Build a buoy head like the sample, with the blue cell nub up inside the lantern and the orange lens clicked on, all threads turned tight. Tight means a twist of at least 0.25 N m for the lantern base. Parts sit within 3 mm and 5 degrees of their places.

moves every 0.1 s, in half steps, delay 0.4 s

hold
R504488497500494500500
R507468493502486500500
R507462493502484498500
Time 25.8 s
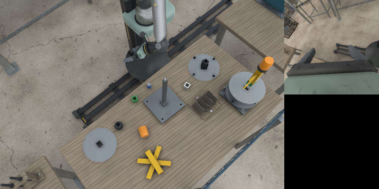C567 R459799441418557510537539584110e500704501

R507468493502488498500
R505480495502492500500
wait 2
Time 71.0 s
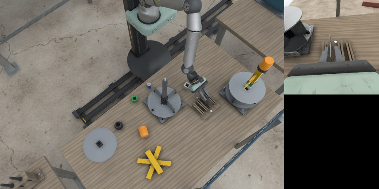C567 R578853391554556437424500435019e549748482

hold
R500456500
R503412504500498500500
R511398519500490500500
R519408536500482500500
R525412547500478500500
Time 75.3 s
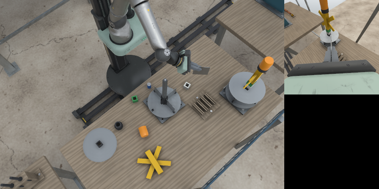C567 R553774398583556494493500400001e465702474

B500432501
B500435500
B500438500
B500441500
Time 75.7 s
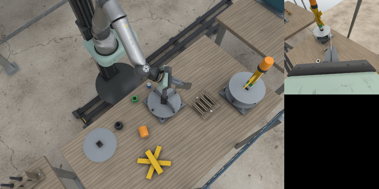C567 R529774377583556494493500400001e441703453

B500445500
B500451500
B500456500
B500461500
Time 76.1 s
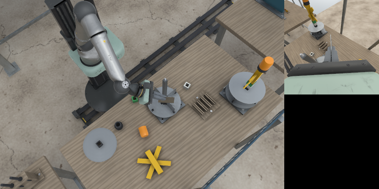C567 R507774359583556494493500400001e419703434

B500467500
B500473500
B500479500
B500486500
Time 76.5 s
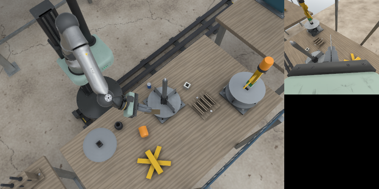C567 R490774344583556494493500400001e402703420

B500493500
hold
hold
R515506534500486500500
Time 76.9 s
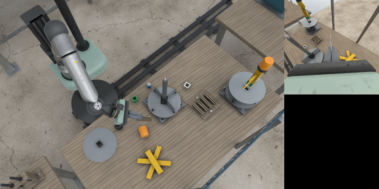C567 R480774336583556494493500400001e392703411

R532516568500472500500
R537538578500468500500
R532560572500468500500
R529572565500468500500
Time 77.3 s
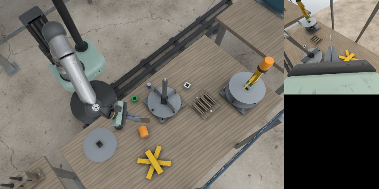C567 R479774335583556494493500400001e391703410

R527576563500470500500
R525578559502472500500
R524578557500472500500
R524580555500472500500
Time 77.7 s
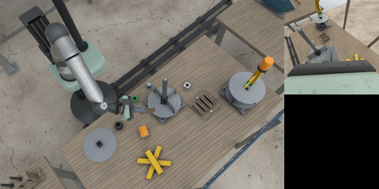C567 R486782350582556513516500401001e395704409

R522582555500472500500
R522582553500474500500
R522578553500474500500
R518564544500478500500
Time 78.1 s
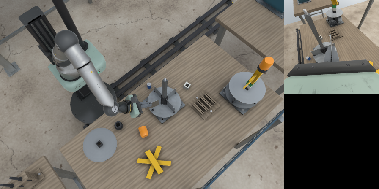C567 R491799364577556531537500407001e404710403

R513546533500484500500
R505524518500492500500
R503508506
R500500500
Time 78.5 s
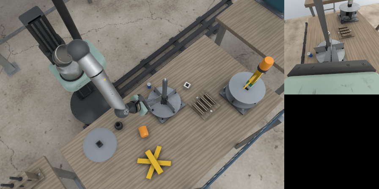C567 R497817376569556546556500417001e415720397

hold
hold
hold
hold
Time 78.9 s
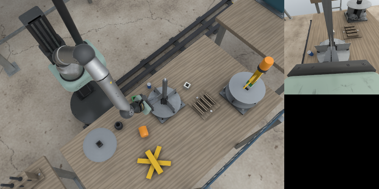C567 R498824380565556551562500421001e419724395

R500500498
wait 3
R500512498500498500500
R500526498e515518494
R500534498e517520494
R500536502
R500552500
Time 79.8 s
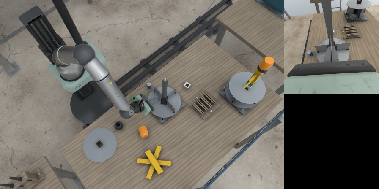C567 R498824380565556551562500421001e419724395

R500564500
R500556500
R500540500
R500528500
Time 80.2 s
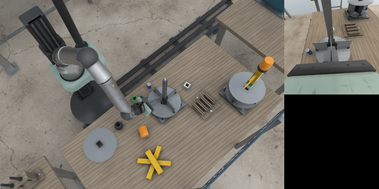C567 R498830380565556552562500422001e422728393

R500522500
R500514500
R500508498500500500518
hold
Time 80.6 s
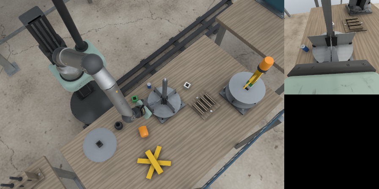C567 R498842380565556552562500422001e426736389

hold
hold
hold
hold
